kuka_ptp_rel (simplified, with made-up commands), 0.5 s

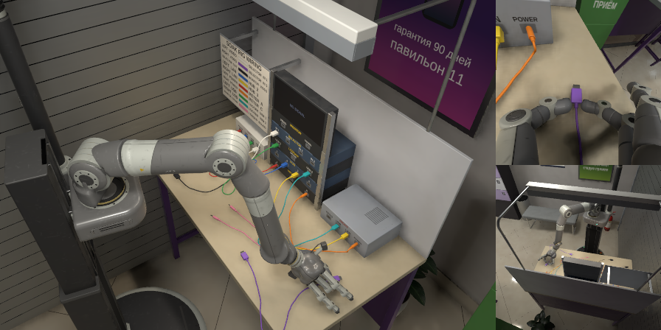R joints 29 71 0 94 -4 -37 91, 699 -311 13, 68 -24 -69, -16 -97 17, 14, tips 0 -23 159, 30 95 177, 0 14 161, -30 104 170. Torso joints 954. Camera 146 -994 1338, 25 68 -69, 94 -35 0

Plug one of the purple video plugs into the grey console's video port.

PTP_REL {A1 -0.15, A2 -0.08, A3 -0.12, A4 0.15, A5 0.16, A6 -0.17, A7 0.07}
GRIP(22.6)
SET_thumb({thumb_x 0.0, thumb_y 1.4, thumb_z -1.2})
SET_index({index_x 0.0, index_y 26.5, index_z -16.5})
SET_middle({middle_x 0.0, middle_y 5.6, middle_z -0.5})
SET_ring({ring_x 0.0, ring_y 21.5, ring_z -13.8})
